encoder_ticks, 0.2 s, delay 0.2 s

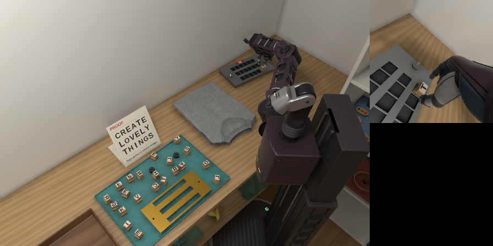R joints 65 116 -100 62 76 -69 100, -8 -746 79, 0 0 -100, -83 -56 0, 25, tips 12 14 105, 12 66 105, 5 37 59, -8 34 53, -18 33 46. Torso joints 593. Base. Camera 384 696 1246, 1 -65 -76, -100 -3 1
2788,3370,911,2754,2918,1257,3190,25,12,14,105,12,66,105,5,37,59,-8,34,53,-18,33,46,593,0,0,2048

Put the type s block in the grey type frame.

2755,3385,988,2934,2831,1297,3196,25,12,13,105,12,65,105,5,36,62,-8,34,55,-17,33,49,593,0,0,2048
